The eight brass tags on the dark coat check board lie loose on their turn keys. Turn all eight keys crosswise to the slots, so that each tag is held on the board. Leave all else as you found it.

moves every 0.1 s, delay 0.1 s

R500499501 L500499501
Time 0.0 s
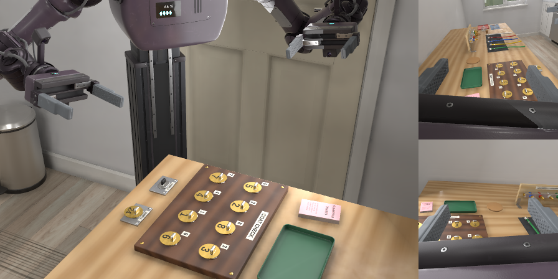C530 R449604453579507439442479422110e365623561 L554600508453507412414520548110e571632632

B505500500
B515500500
B527500500
B533500500
B530500500
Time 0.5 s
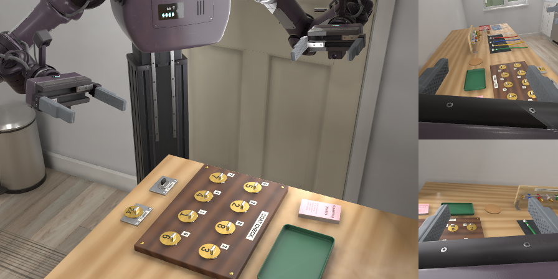C530 R453603444579507439442479422110e369623551 L558599499453507412414520548110e575632622

B519500500
hold
hold
hold
hold
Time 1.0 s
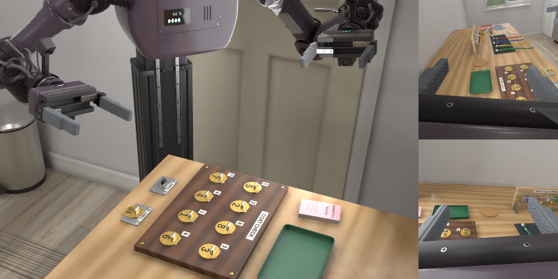C530 R455603441579507439442479422110e371623548 L559599496452507412415520548110e576633618

hold
hold
hold
hold
hold
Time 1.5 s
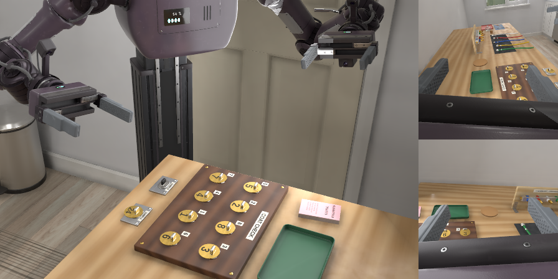C530 R455603440579507439442479422110e371623547 L560599494453507412414520548110e577632618

hold
R506504499497500508485
R512508498494500517471
R518513498491500525500
R522518498488498531460
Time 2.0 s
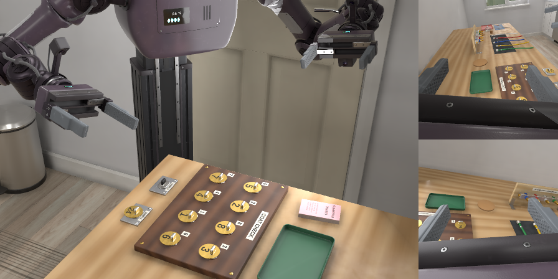C530 R460607439576520438449459424110e367617540 L560600494453507412414520548110e577632618

R523520498488495535460
R521521498489494534460
R513516499492495525465
R507510500496496516500
R504508501498497512500e503475481
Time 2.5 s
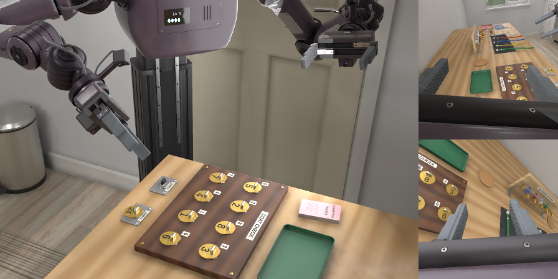C530 R470617437564547439487429431052e362590520 L560600494453507412414520548110e577632618

R502508500498497511500e508504486
R504508501498496511500
R506509501497495512485
R510515501496492519500e529536475
R513522500496488528485
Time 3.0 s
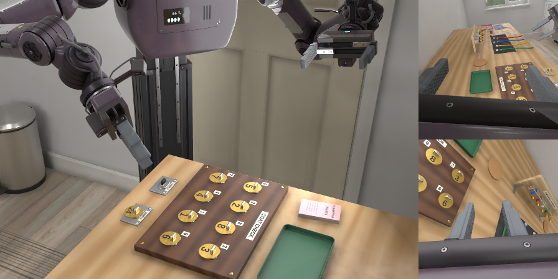C530 R473623436555560441513425436037e370599511 L560599494453507412414520548110e577632618

R515525500496484532500
R515526501497482532500e542501460
R510521502498485526500e532488468
R504513501499489518500e521488479
R502511502501491514500e517487483
